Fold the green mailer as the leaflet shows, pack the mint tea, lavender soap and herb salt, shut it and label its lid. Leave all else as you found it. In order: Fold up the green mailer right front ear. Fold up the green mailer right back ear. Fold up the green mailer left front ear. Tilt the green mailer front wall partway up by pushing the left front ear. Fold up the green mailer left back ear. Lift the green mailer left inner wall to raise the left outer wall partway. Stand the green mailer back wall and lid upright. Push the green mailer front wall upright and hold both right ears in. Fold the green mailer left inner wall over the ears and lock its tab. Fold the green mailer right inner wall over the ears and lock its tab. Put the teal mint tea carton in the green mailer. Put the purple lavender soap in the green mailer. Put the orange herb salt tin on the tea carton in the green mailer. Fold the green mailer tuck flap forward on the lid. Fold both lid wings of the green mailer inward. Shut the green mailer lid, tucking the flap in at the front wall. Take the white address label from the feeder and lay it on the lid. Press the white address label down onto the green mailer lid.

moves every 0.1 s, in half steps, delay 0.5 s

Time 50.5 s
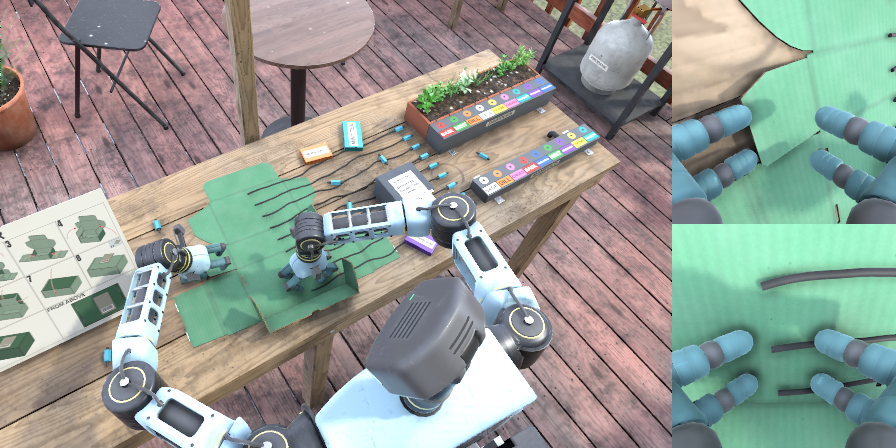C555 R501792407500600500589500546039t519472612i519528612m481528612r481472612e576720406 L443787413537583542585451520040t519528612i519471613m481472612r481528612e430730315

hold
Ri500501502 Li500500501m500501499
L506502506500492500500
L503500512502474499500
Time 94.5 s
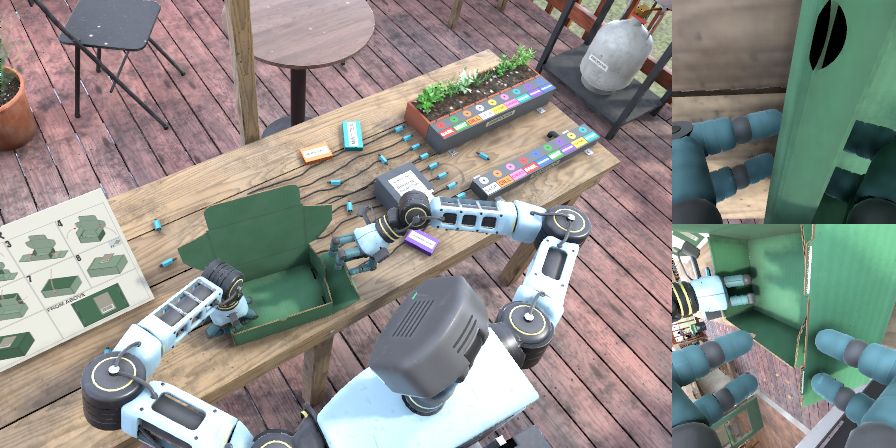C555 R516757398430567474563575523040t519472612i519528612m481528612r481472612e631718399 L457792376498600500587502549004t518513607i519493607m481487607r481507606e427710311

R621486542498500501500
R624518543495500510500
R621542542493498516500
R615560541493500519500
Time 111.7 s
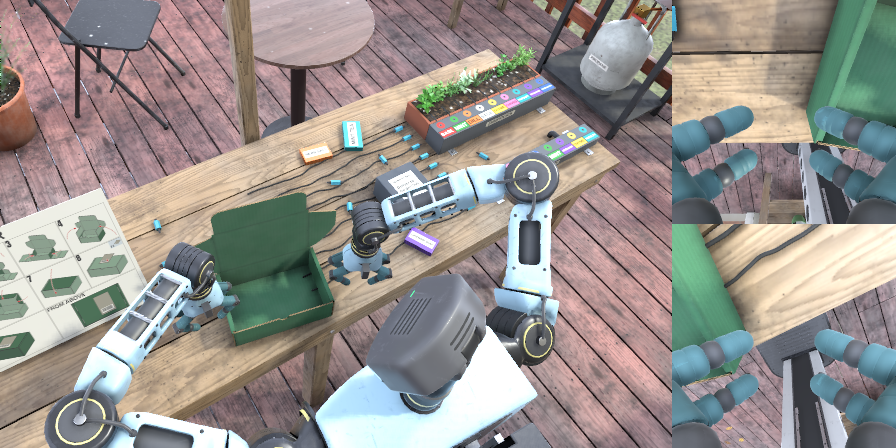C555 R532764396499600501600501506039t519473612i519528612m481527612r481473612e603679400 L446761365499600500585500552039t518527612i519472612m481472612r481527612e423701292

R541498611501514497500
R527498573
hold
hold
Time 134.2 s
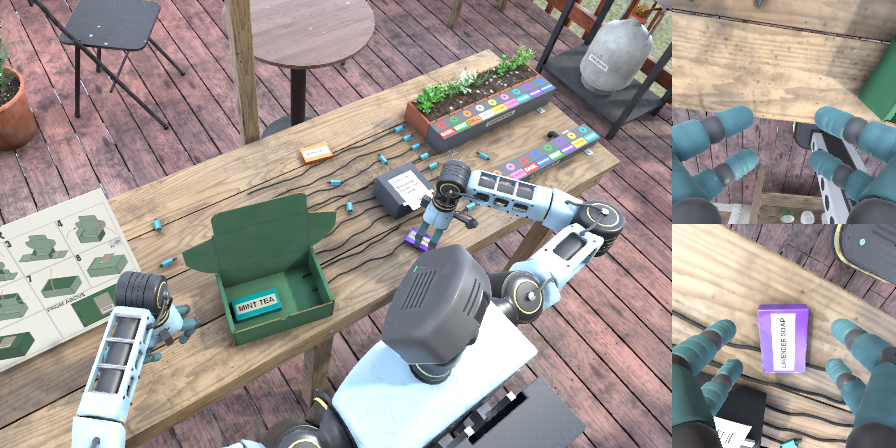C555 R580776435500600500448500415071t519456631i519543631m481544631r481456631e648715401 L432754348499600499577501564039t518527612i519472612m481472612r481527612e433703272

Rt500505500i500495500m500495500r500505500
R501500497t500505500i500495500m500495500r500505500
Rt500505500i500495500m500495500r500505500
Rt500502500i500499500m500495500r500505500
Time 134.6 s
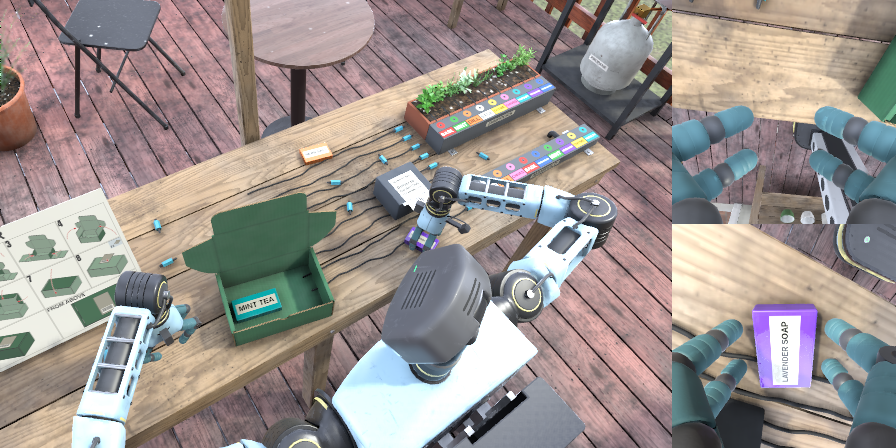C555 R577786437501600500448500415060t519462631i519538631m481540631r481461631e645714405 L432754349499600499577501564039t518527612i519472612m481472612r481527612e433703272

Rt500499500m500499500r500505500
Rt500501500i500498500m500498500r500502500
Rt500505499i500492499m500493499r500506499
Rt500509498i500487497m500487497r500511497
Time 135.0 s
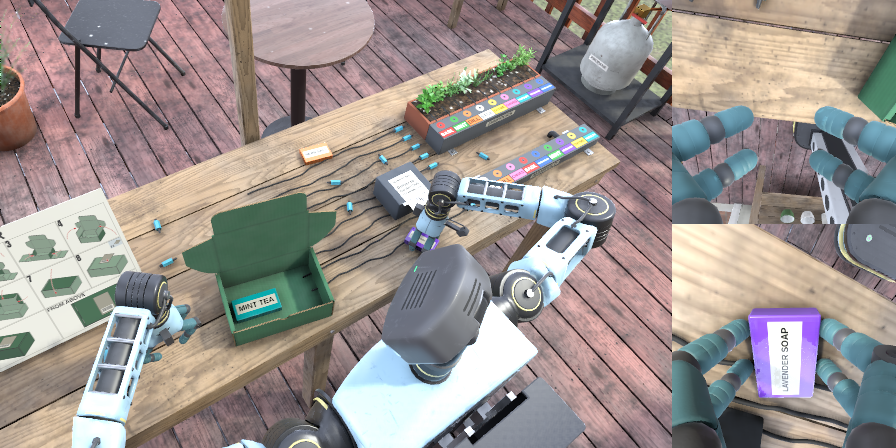C555 R578788437500600500448500415049t519468631i519533631m481534631r481466631e645714405 L432754348499600499577501564039t518527612i519472612m481472612r481527612e433703272

Rt500510498i500485497m500485497r500514497
R502496499
R502484499
R501466497
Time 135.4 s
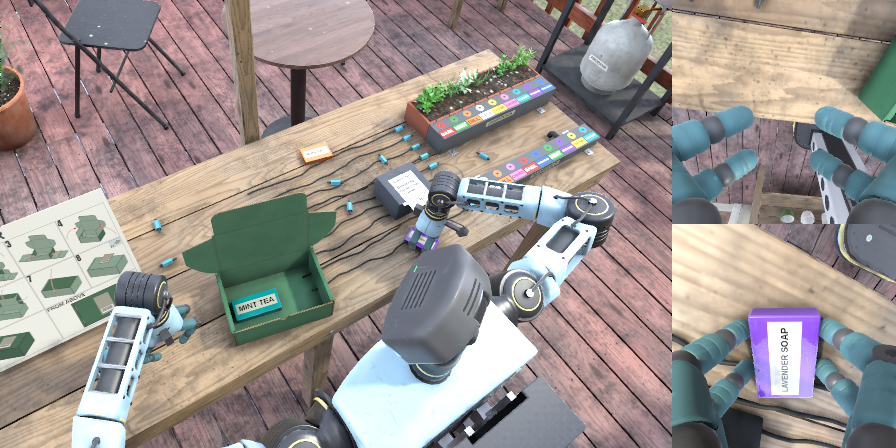C555 R577788437500600500448500415046t519469631i519532631m481532631r481469631e645714405 L432754348499600499577501564039t518527612i519472612m481472612r481527612e433703272

R498430497500498500500
R493398493500492500500
R479384478500478500500
R458388460500462500500
R432414444500452500500
R407440435500450500500
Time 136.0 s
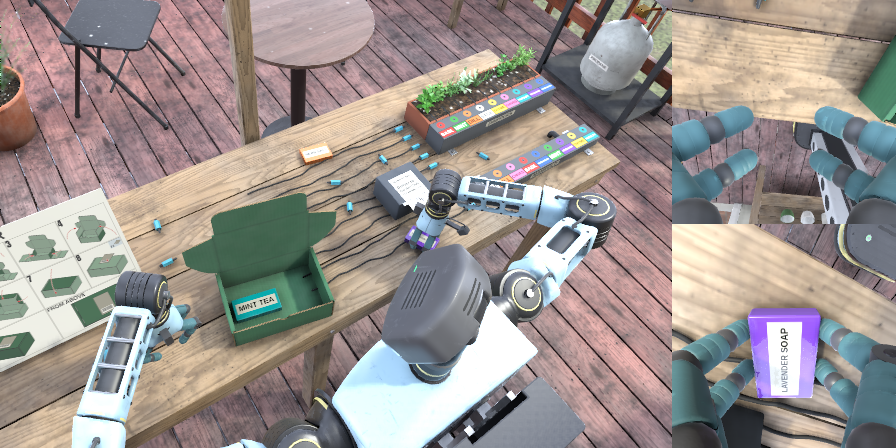C555 R578785437500600500448500415045t519470631i519531631m481531631r481470631e645714405 L432754348499600499577501564039t518527612i519472612m481472612r481527612e433703272

R392464429499452498500
R384478428497454499500
R382486428498458501500
R380488429498460501500
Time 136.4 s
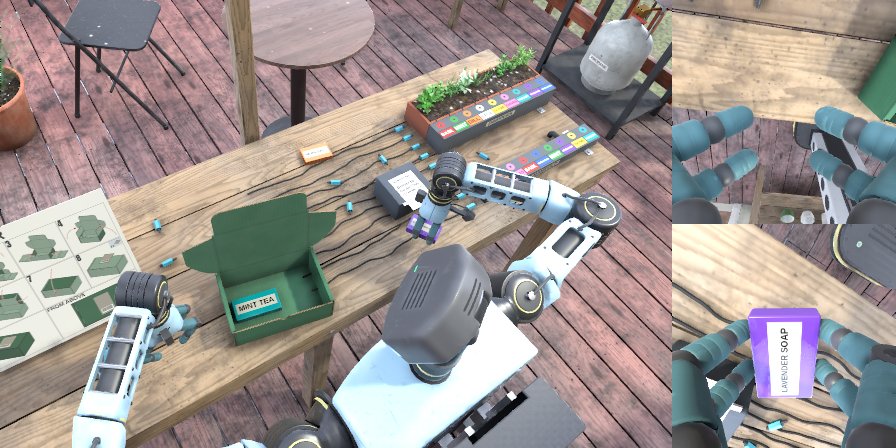C555 R574767434500600501457500410045t519470631i519531631m481531631r481470631e645712405 L432754348499600499577501564039t518527612i519472612m481472612r481527612e433703272

R380492429498462501500
R379496432499464503500
R378502433499466503500e362468521
R378508433499470503500
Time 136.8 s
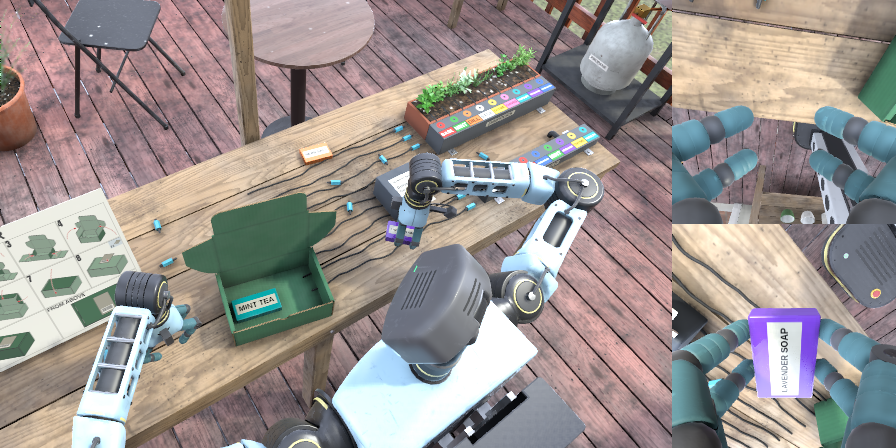C555 R557759423501600501485501401045t519470631i519531631m481531631r481470631e633703415 L432754348499600499577501564039t518527612i519472612m481472612r481527612e433703272

R379514434499472503500
R380518436499474503500
R378518437498476504500
R385518440498478504500
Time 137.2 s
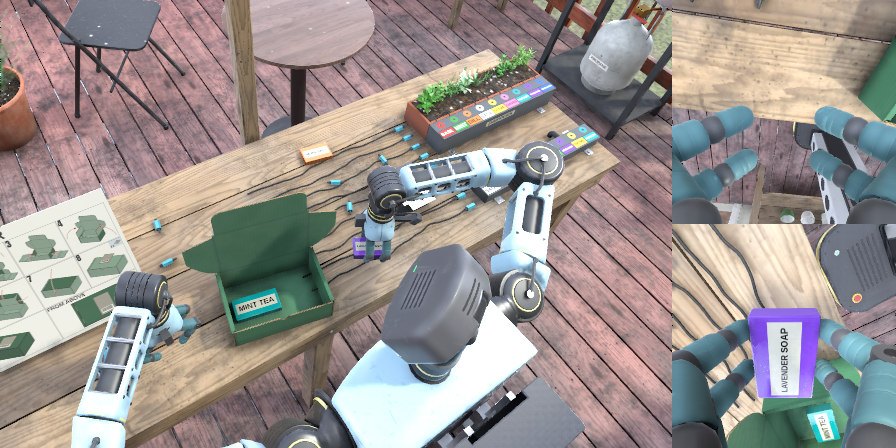C555 R536758411501600501508501400045t519470631i519531631m481531631r481470631e611696423 L432754348499600499577501564039t518527612i519472612m481472612r481527612e433703272

R420514456499484503500
R459506476
hold
hold
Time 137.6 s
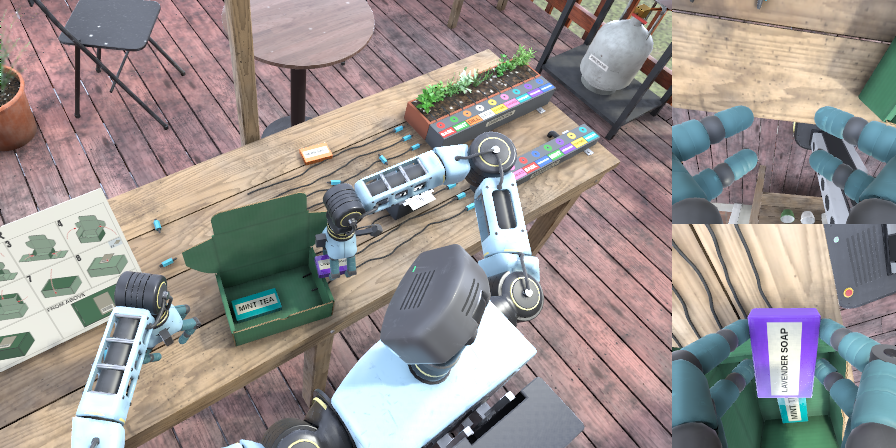C555 R517759402501600501523501403045t519470631i519531631m481531631r481470631e586693424 L432754348499600499577501564039t518527612i519472612m481472612r481527612e433703272

hold
R502500499
hold
hold
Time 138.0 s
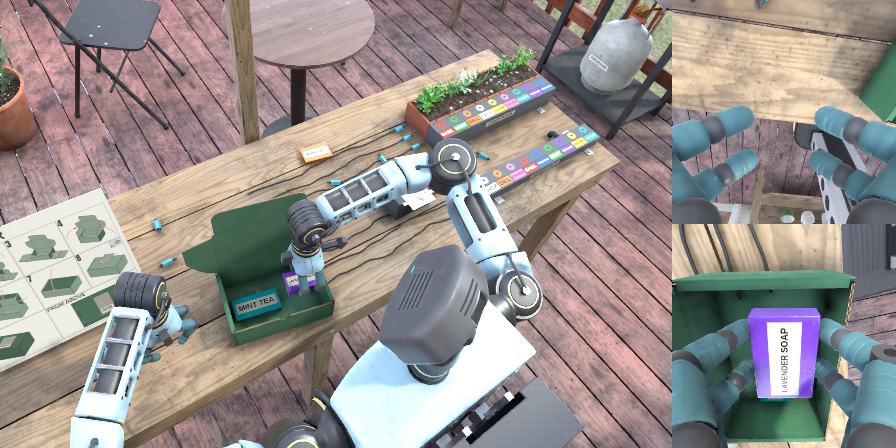C555 R499762392501600500535500406045t519470631i519531631m481531631r481470631e569694420 L431754348499600499577501564039t518527612i519472612m481472612r481527612e433703272

R506500501
hold
hold
hold
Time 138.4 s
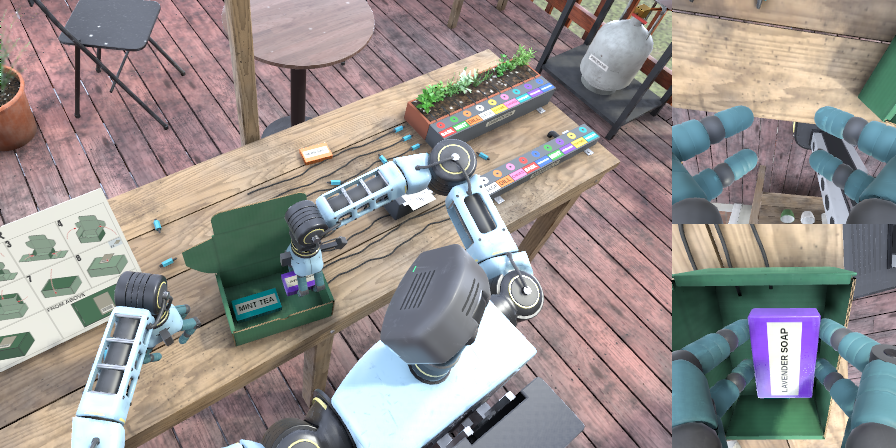C555 R499762392500600500535500406045t519470631i519531631m481531631r481470631e569694420 L432754348499600499577501564039t518527612i519472612m481472612r481527612e433703272

hold
R498528508
R495560518
R495582522
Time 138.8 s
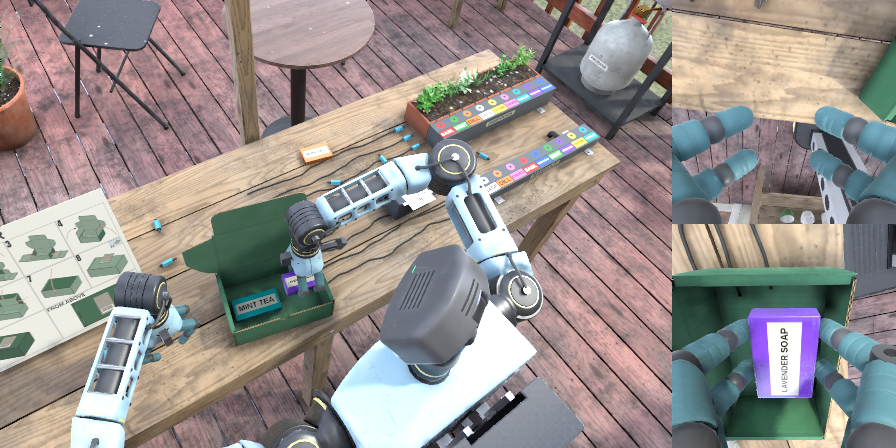C555 R499763392500600500535500406045t519470631i519531631m481531631r481470631e570694420 L432754348499600499577501564039t518527612i519472612m481472612r481527612e433703272

R496584519
R499578513e486530500
R500570504e485528498
R501554502
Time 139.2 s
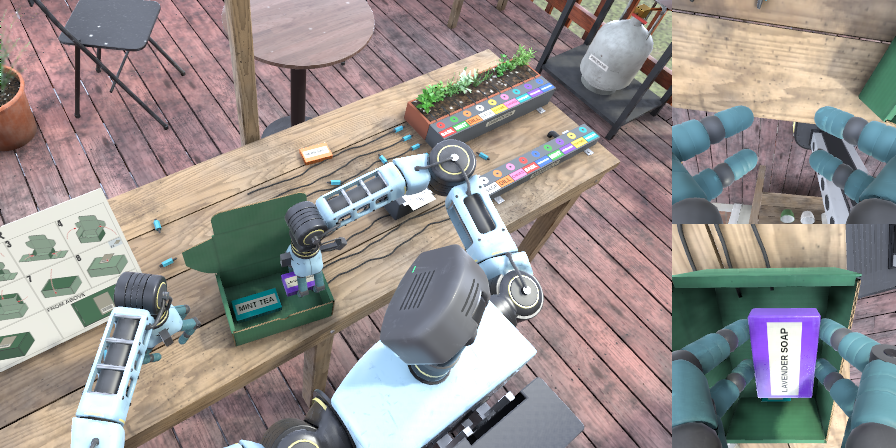C555 R499765393500600500535500406045t519470631i519531631m481531631r481470631e569695420 L432754348499600499577501564039t518527612i519472612m481472612r481527612e433703272

R503540501
R503522501
hold
hold
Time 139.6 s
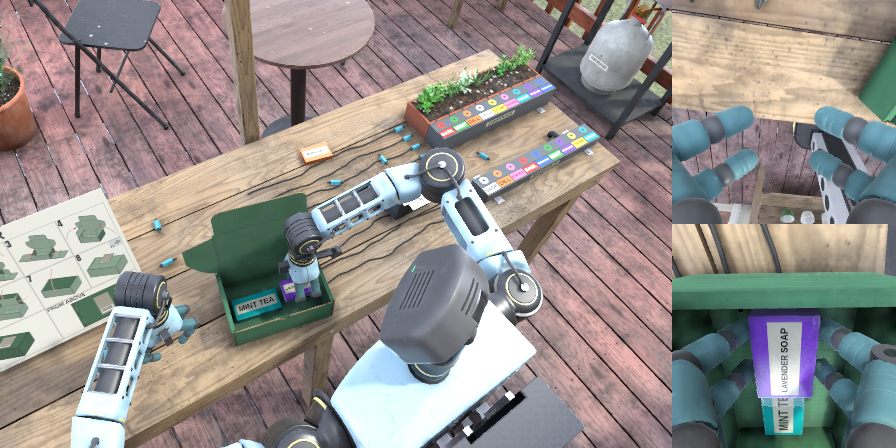C555 R498780396500600500535500406045t519470631i519531631m481531631r481470631e567702421 L432754348499600499577501564039t518527612i519472612m481472612r481527612e433703272

hold
hold
hold
hold
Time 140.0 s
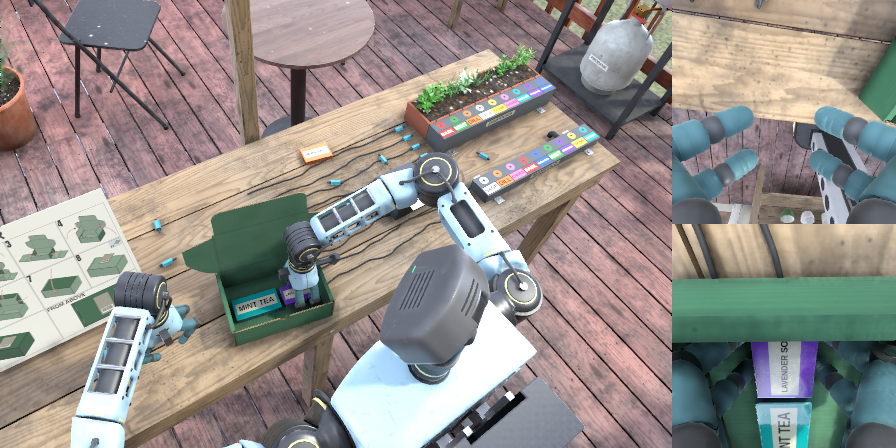C555 R497787397500600500535500406045t519470631i519531631m481531631r481470631e566705420 L432754348499600499577501564039t518527612i519472612m481472612r481527612e433703272

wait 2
Rt500504499i500493499m500493499r500507499
Rt500499500i500499500m500499500r500499500
R504496500t500498500i500502500m500502500r500498500
Rt500496500i500504500m500504500r500496500
Rt500490500i500511500m500511500r500490500
Rt500485500i500515500m500514500r500486500
R502500499t500489500i500511500m500511500
Rr500493500
hold
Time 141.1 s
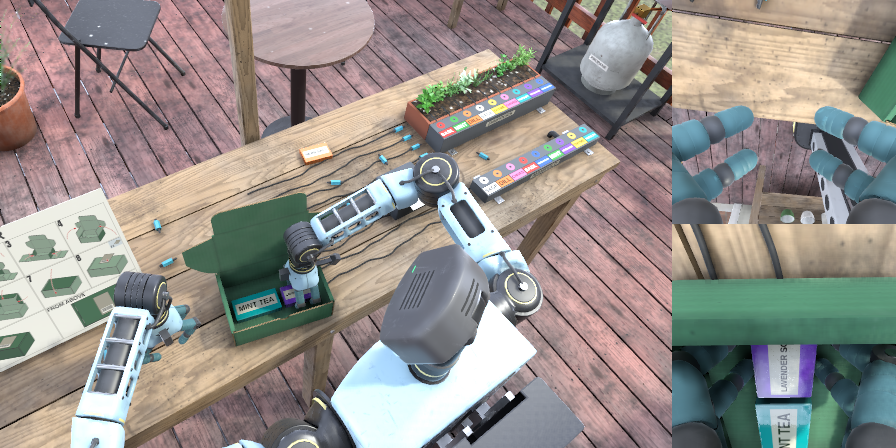C555 R498786397500600500535500406049t519468631i519533631m481533631r481468631e566705420 L432754348499600499577501564039t518527612i519472612m481472612r481527612e433703272

hold
hold
hold
R503482501
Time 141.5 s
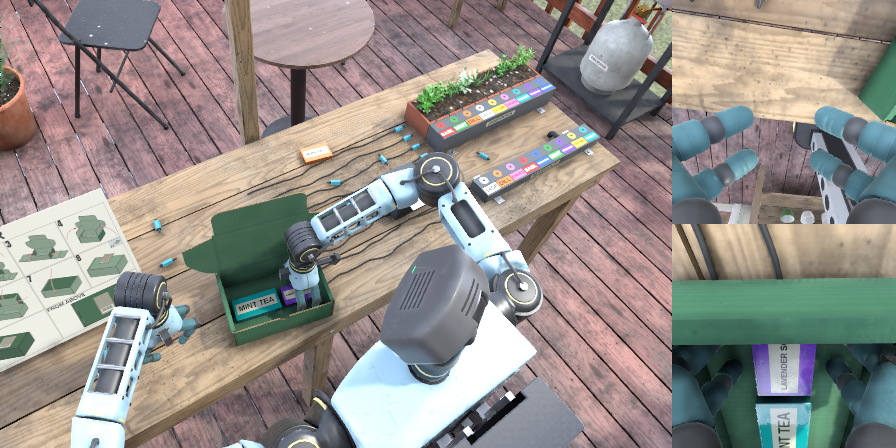C555 R498786397500600500535500406075t519454631i519545631m481545631r481455631e566705420 L432754348499600499577501564039t518527612i519472612m481472612r481527612e433703272

R502454499
R504424495
R508402486
R522396475
R545400462499502498500
R573418462499506498500
R601440470499510498500
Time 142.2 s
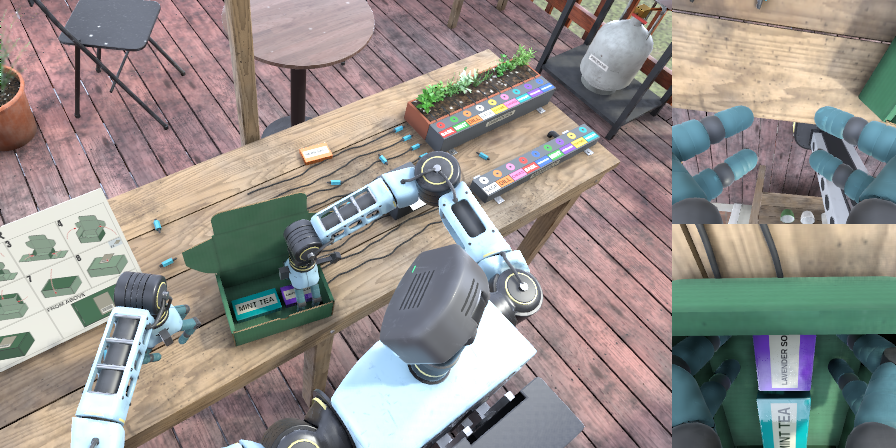C555 R498784397500600500535500406076t519454631i519546631m481546631r481454631e566704421 L432754348499600499577501564039t518527612i519472612m481472612r481527612e433703272

R617456491500512500500
R623464520499514498500
R617466547499516498500e632494507
R609466569499516498500
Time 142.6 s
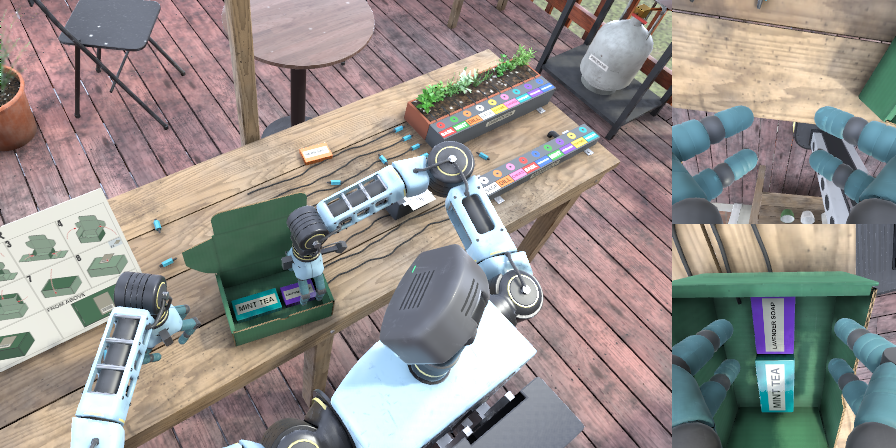C555 R501767393500600501535501406076t519454631i519546631m481546631r481454631e571696421 L432754348499600499577501564039t518527612i519472612m481472612r481527612e433703272

R596468586499514498500
R582472600499514498500
R564474613499512498500
R550476622501512497500
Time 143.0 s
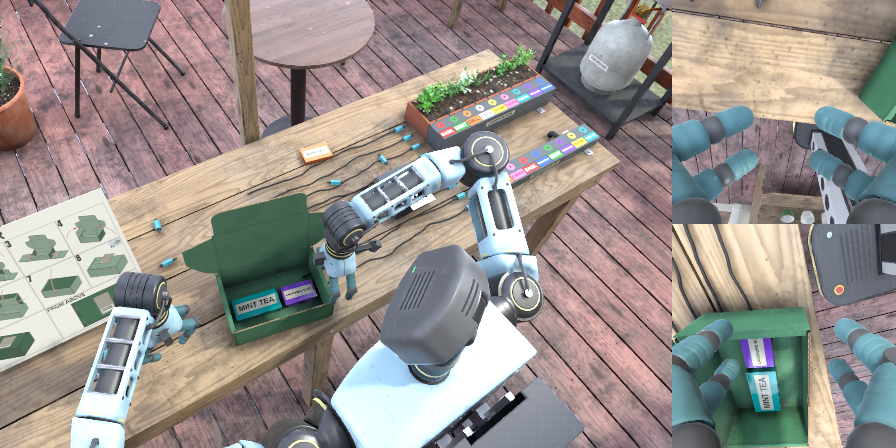C555 R519757391499600501528501404076t519454631i519546631m481546631r481454631e588691423 L432754348499600499577501564039t518527612i519472612m481472612r481527612e433703272

R536482603501508497500
R521490564
hold
hold
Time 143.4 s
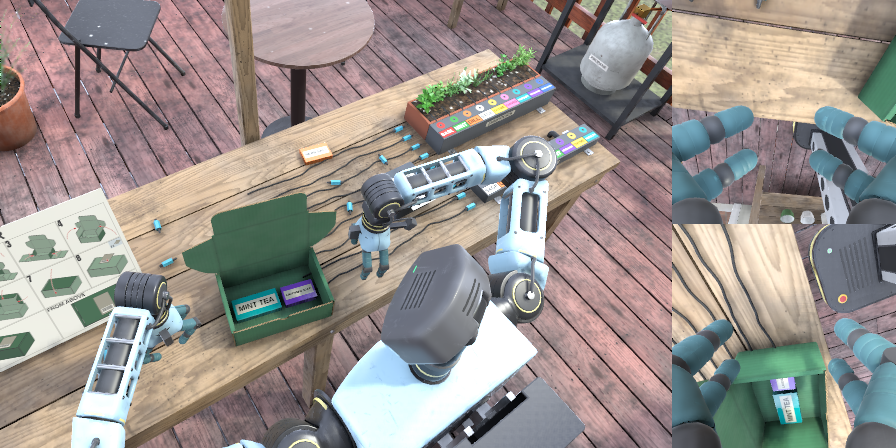C555 R535751405499600500520500402076t519454631i519546631m481546631r481454631e611693422 L432754348499600499577501564039t518527612i519472612m481472612r481527612e433703272

hold
hold
hold
hold
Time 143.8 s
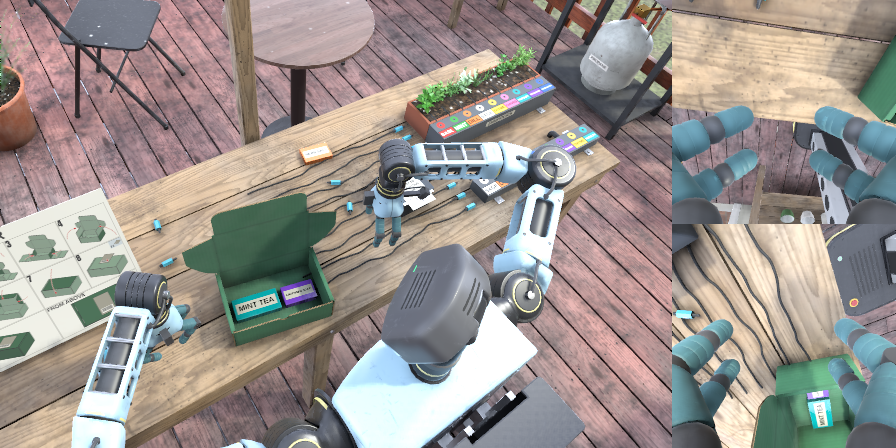C555 R542748422499600499515499401076t519454631i519546631m481546631r481454631e619696420 L432754348499600499577501564039t518527612i519472612m481472612r481527612e433703272

R502502499
hold
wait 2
R515498479
R528498459
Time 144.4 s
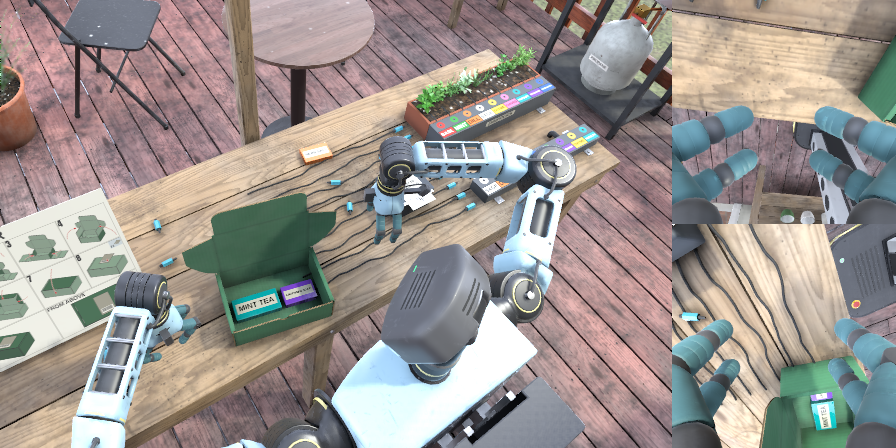C555 R542748423500600500514500401076t519454631i519546631m481546631r481454631e619696420 L432754348499600499577501564039t518527612i519472612m481472612r481527612e433703272

R540498444
R540500444e535504485
R529500460
hold
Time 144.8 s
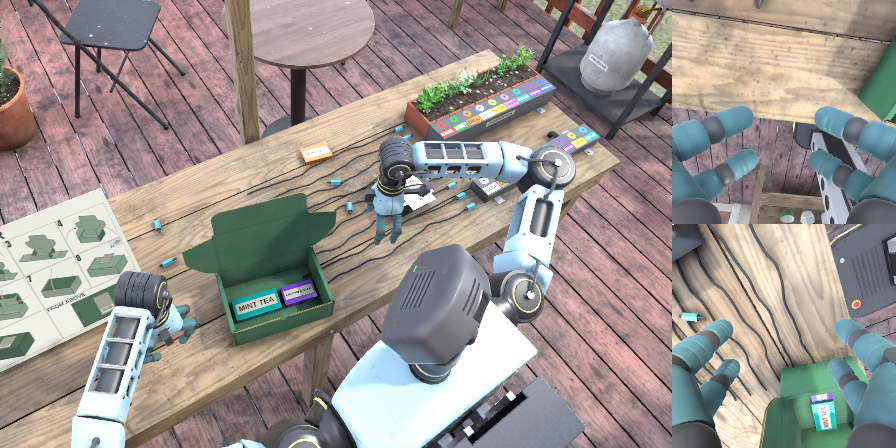C555 R542748423500600500514500401076t519454631i519546631m481546631r481454631e619697420 L432754348499600499577501564039t518527612i519472612m481472612r481527612e433703272

hold
hold
hold
B500499501
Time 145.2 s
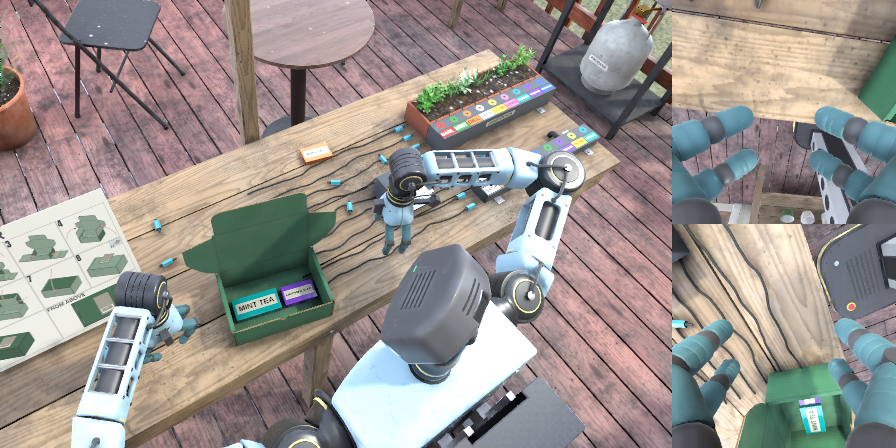C555 R548748415500600500514501401076t519454631i519546631m481546631r481454631e624698418 L432754348499600499577501564039t518527612i519472612m481472612r481527612e433703272

B500495508
B501488520
B501480535
B502472548
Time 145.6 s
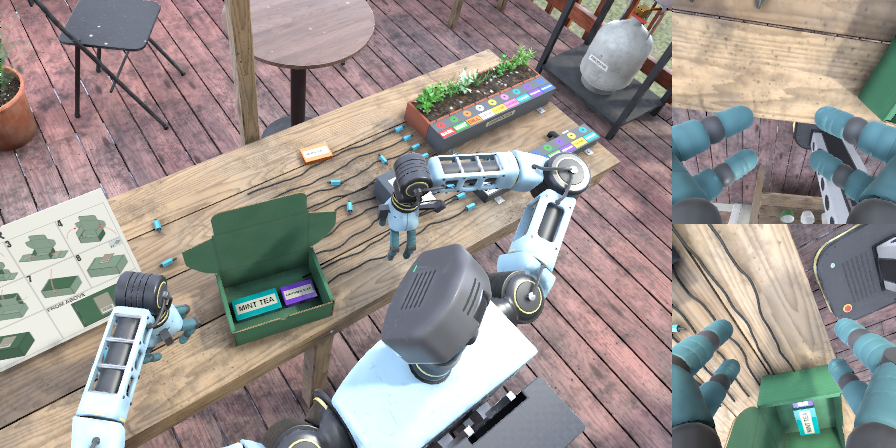C555 R549748413500600500514500401076t519454631i519546631m481546631r481454631e626698418 L432754348499600499577501564039t518527612i519472612m481472612r481527612e433703272

B503465559
B503460567
B504458571
B504458572
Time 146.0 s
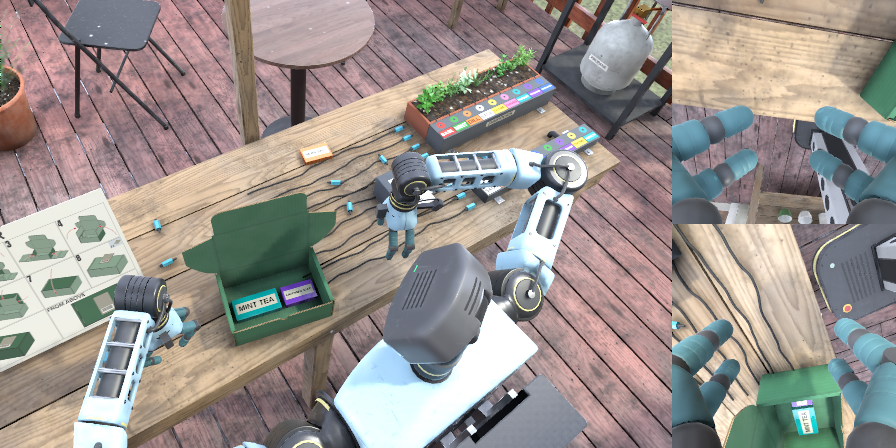C555 R549748413500600500516500401076t519454631i519546631m481546631r481454631e625698421 L432754347499600499576501565039t518527612i519472612m481472612r481527612e436703270

B504459570
B503462565
B503467557
B502473546
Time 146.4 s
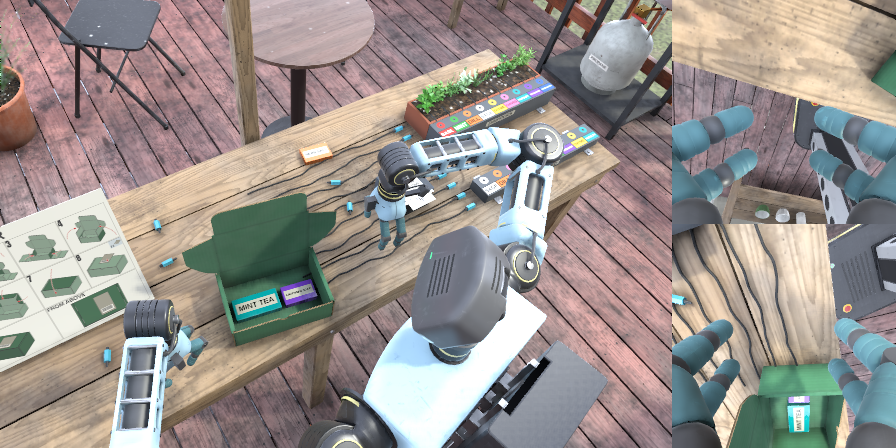C555 R542748421500600500534500406076t519454631i519546631m481546631r481454631e616698440 L439754334499600499563501578039t518527612i519472612m481472612r481527612e455703260

B501481533
B501489519
hold
hold
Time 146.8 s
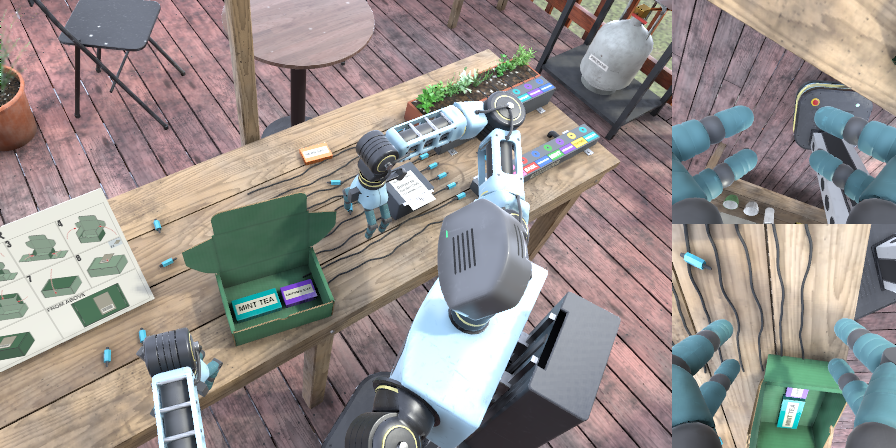C555 R532748428500600500553500415076t519454631i519546631m481546631r481454631e600698462 L449754322500600499545501589039t518527612i519472612m481472612r481527612e480703252

hold
hold
hold
hold
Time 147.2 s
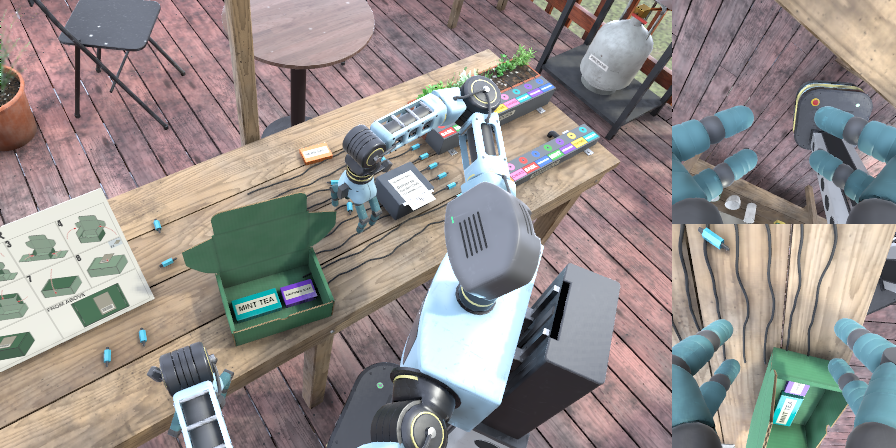C555 R526749431500600500561500421076t519454631i519546631m481546631r481454631e590698472 L456754316500600499536501593039t518527612i519472612m481472612r481527612e494703250

hold
hold
R494512539500504500500
R483526579500508500500
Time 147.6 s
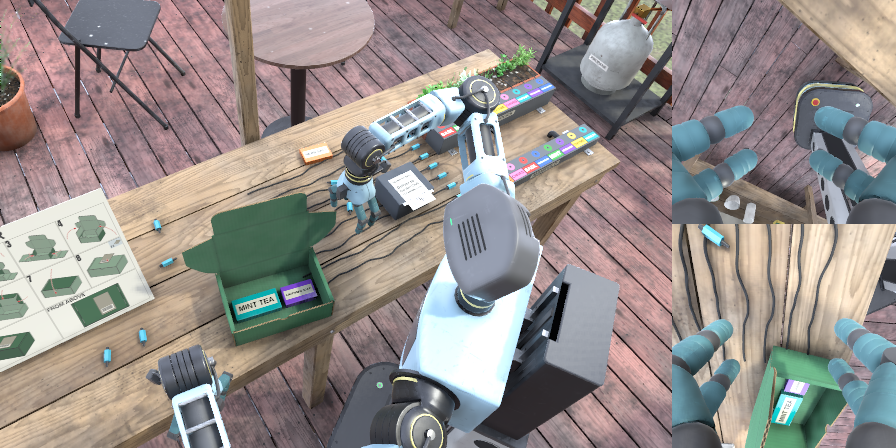C555 R526748430500600500561500421076t519454631i519546631m481546631r481454631e590698472 L455754315500600499536501593039t518527612i519472612m481472612r481527612e494703250

R477536611500510500500
R476540619500510500500
R476540619501512502500
R476540619503512501500
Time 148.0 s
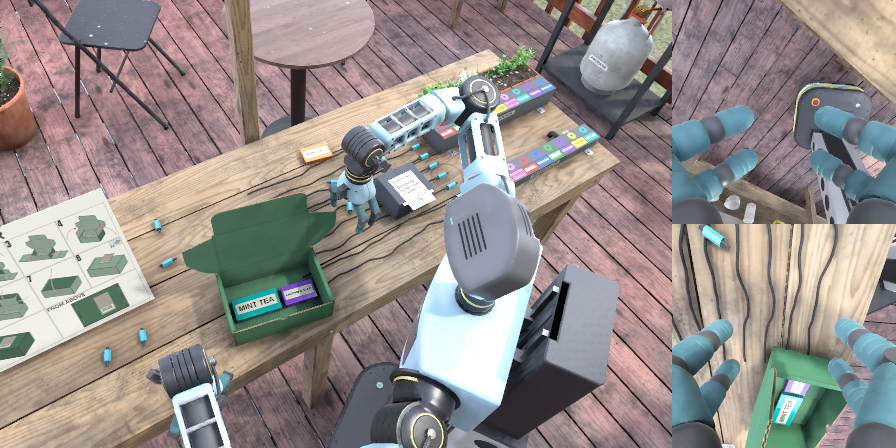C555 R526748430500600500561500421076t519454631i519546631m481546631r481454631e590698472 L455754316500600499536501593039t518527612i519472612m481472612r481527612e494703250

R476538619503512501500
R476540619503512501500
R476540619503512501500e477502500
R474538617504510502500e469500500
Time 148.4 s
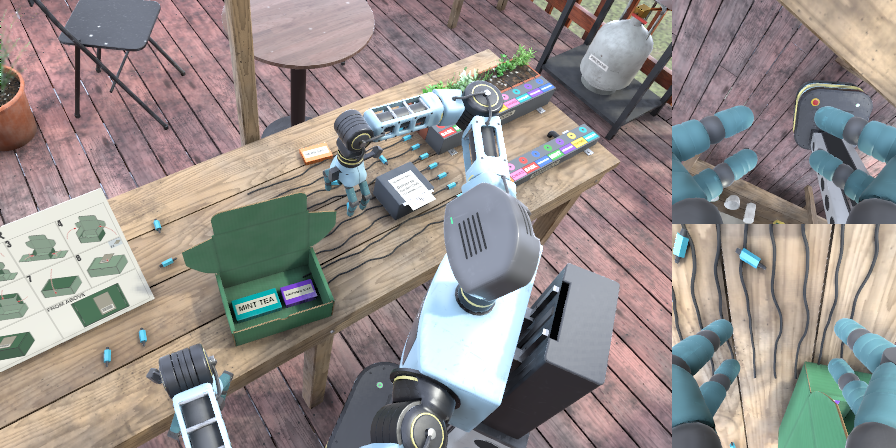C555 R521755448500600499557499418076t519454631i519546631m481546631r481454631e594702473 L455754316500600499536501593039t518527612i519472612m481472612r481527612e494703250

R473538619504510502500e460500499
R473538619504510502500
R474538620503512501500
R476538619503512501500
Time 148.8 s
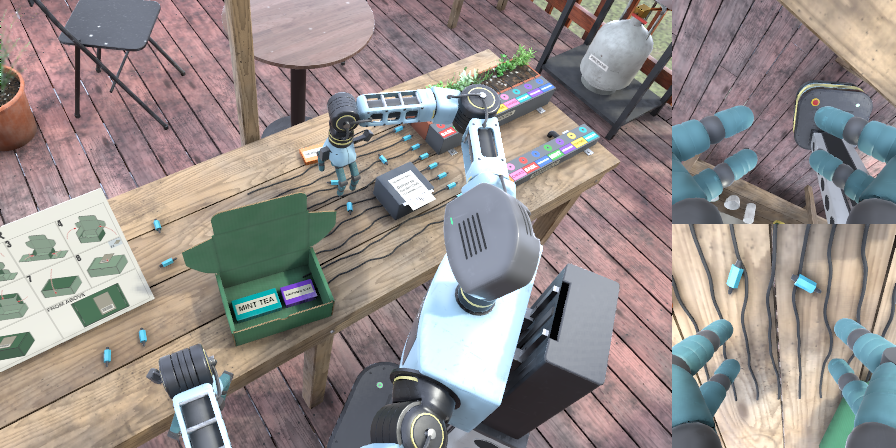C555 R517762469501600499551498414076t519454631i519546631m481546631r481454631e594705473 L455754316500600499536501593039t518527612i519472612m481472612r481527612e494703250

R474538617504512502500
R476536612504510502500
R482524577504508502500
R491512539
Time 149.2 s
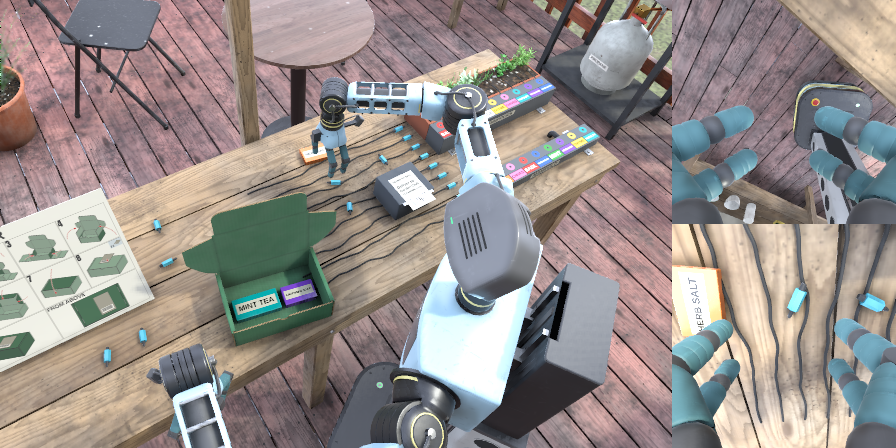C555 R513768487501600499546499411076t519454631i519546631m481546631r481454631e587705473 L455754316500600499536501593039t518527612i519472612m481472612r481527612e494703250

hold
hold
hold
hold
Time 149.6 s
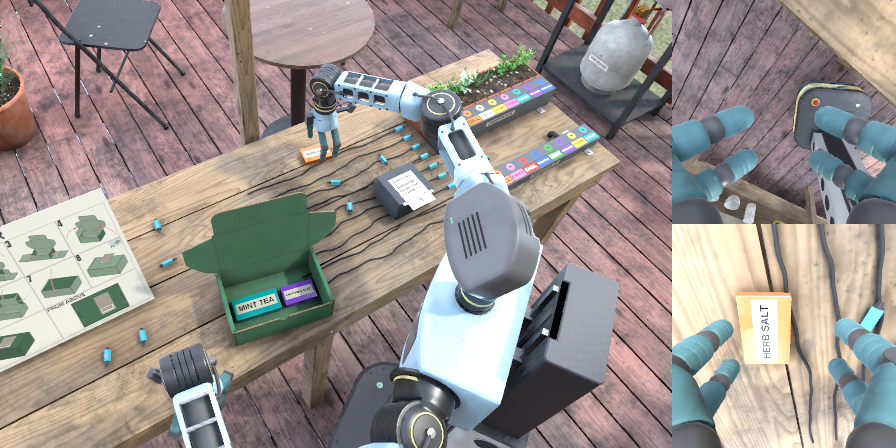C555 R508775510501600499539499408076t519454631i519546631m481546631r481454631e574708471 L455754316500600499536501593039t518527612i519472612m481472612r481527612e494703250

hold
hold
R501498497
hold
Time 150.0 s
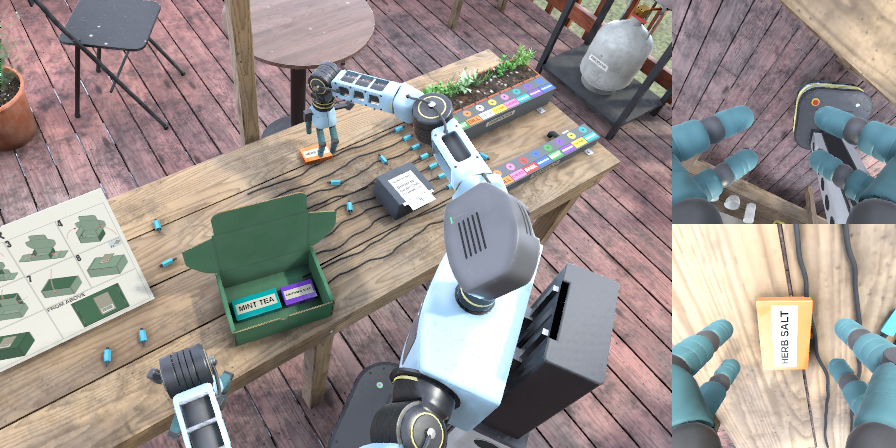C555 R507776513500600500538500408076t519454631i519546631m481546631r481454631e570710470 L455754316500600499536501593039t518527612i519472612m481472612r481527612e494703250

hold
R493524493t500506500i500495500m500496500r500504500
R485548491
R485562491t500506500i500495500m500496500
R491556494t500505500i500495500m500496500r500504500
R498536497t500505500i500495500m500496500r500504500
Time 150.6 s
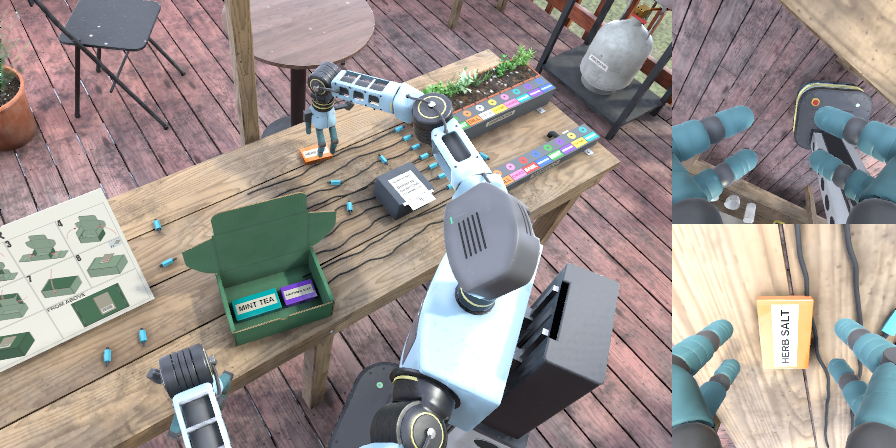C555 R507776513500600500538500408076t519454631i519546631m481546631r481454631e570710470 L455754316500600499536501593039t518527612i519472612m481472612r481527612e494703250

Rt500505500i500495500m500496500r500504500
Rt500505500i500495500m500496500r500504500
Rt500505500i500495500m500496500r500504500
Rt500505500i500495500m500495500r500505500
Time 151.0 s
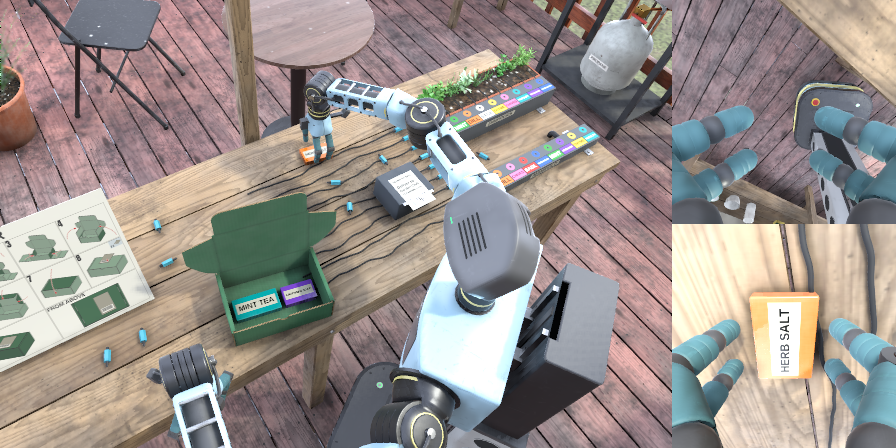C555 R504784512500600500538500408065t519460631i519542631m481543631r481457631e566713469 L455754316500600499536501593039t518527612i519472612m481472612r481527612e494703250

Rt500500501i500499500m500495500r500505500
Rt500499500m500495500r500505500
Rm500500499r500505500
Rt500501500i500499500m500499500r500501500
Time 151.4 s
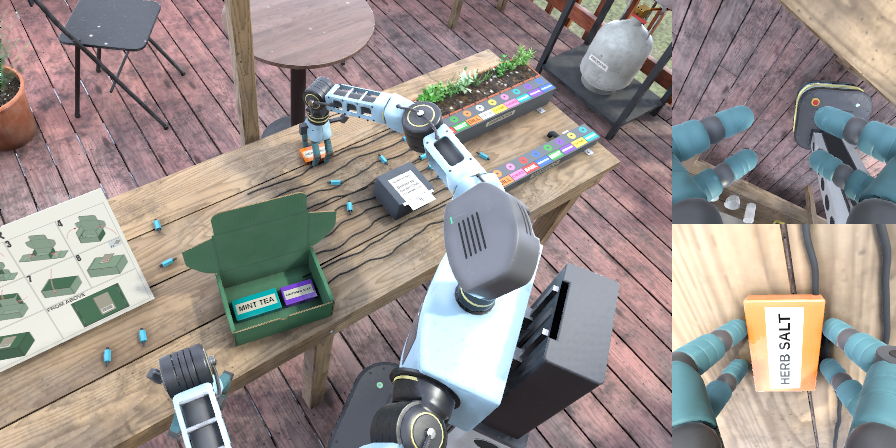C555 R504787511500600500538500408054t519466631i519536631m481538631r481461631e565715468 L455754316500600499536501593039t518527612i519472612m481472612r481527612e494703250

Rt500505499i500493499m500493499r500506499
Rt500508499i500488498m500487498r500511498
Rt500510498i500485497m500485497r500515497
Ri500486498
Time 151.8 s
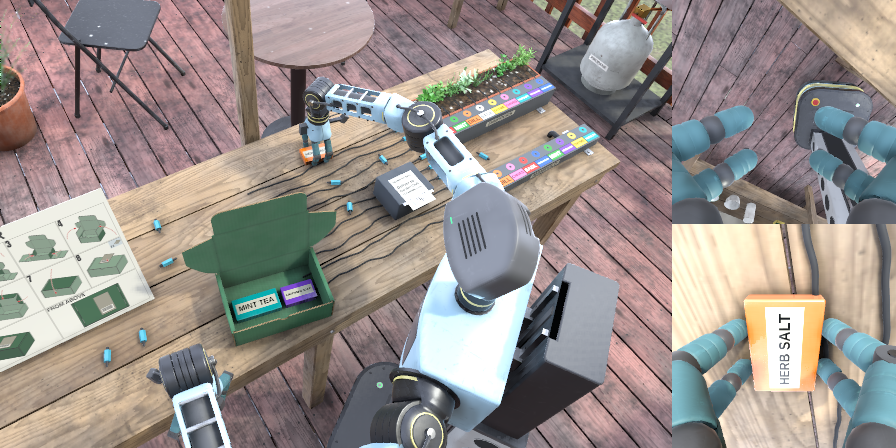C555 R504787511500600500538500407053t519466631i519536631m481535632r481466632e565715468 L455754316500600499536501593039t518527612i519472612m481472612r481527612e494703250

hold
R503496498
hold
hold
hold
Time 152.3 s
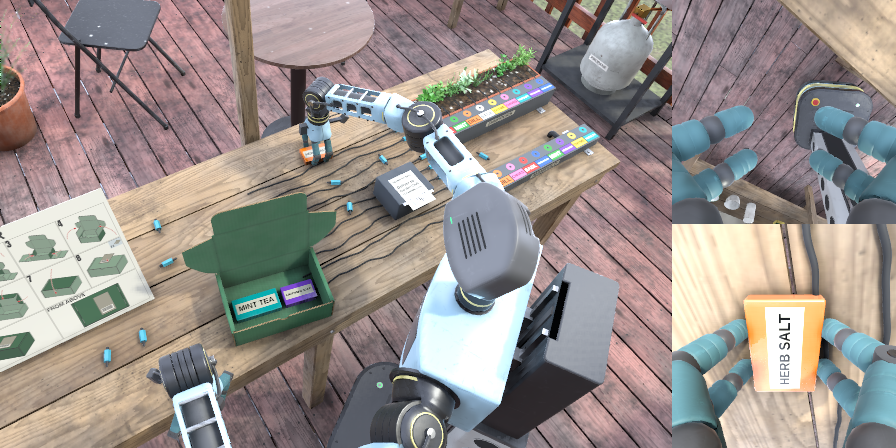C555 R504788511500600500538500407050t519468631i519534631m481534631r481467631e565715468 L455754316500600499536501593039t518527612i519472612m481472612r481527612e494703250

R502486496
R502466496
R501432494
R498406489500498500500
R492410460500490500500
R483430428500482500500
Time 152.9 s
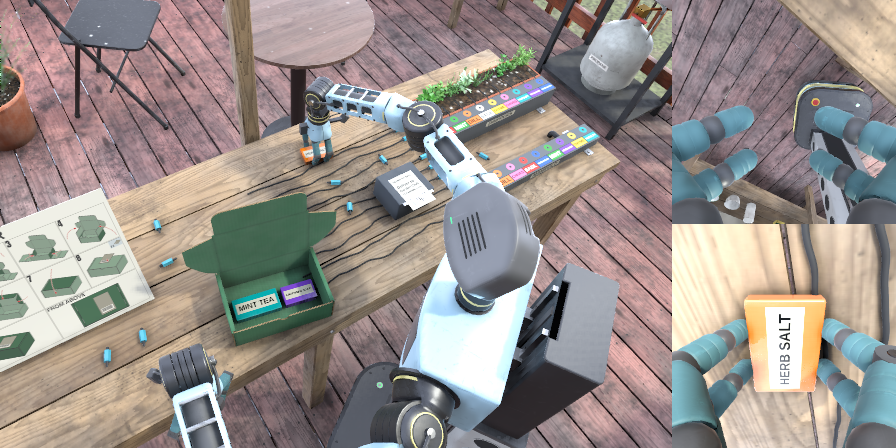C555 R504787511500600500538500407050t519468631i519534631m481534631r481468631e566715468 L455754316500600499536501593039t518527612i519472612m481472612r481527612e494703250

R474456403500476500500e517470504
R470474389499474498500e509478499
R469484383499472498500e498482497
R468488378497472499500e488488496
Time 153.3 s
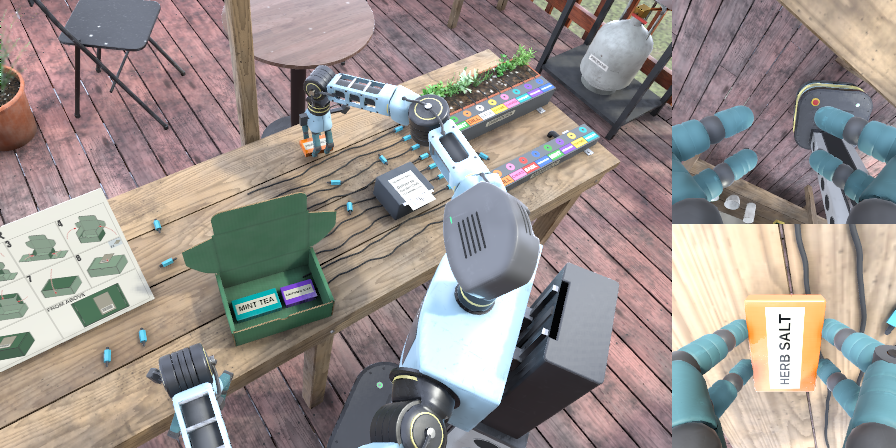C555 R504778511500600500538500408050t519468631i519534631m481534631r481468631e568711469 L455754316500600499536501593039t518527612i519472612m481472612r481527612e494703250

R468490378497472499500e481488493
R470490384497472499500e478488490
R480494418498480501500
R490496457
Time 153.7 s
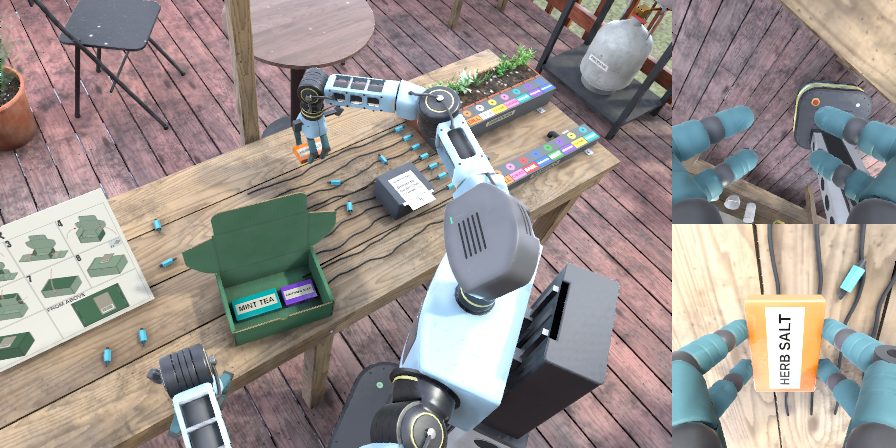C555 R499768494500600501551501414050t519468631i519534631m481534631r481468631e572705470 L455754316500600499536501593039t518527612i519472612m481472612r481527612e494703250

hold
hold
hold
hold
